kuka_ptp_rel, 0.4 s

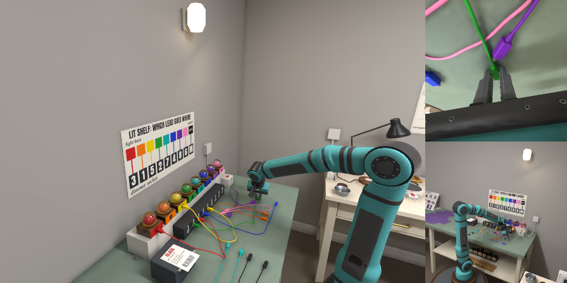R joints 10 -9 127 -28 52 74, 547 -170 16, 16 -40 -90, 93 36 0, 13. Camera 6 828 681, 64 -71 -29, -74 -67 1

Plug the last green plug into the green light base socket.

PTP_REL {A1 -0.01, A2 -0.48, A3 -0.80, A4 0.46, A5 1.12, A6 -0.74}
GRIP(0.0)
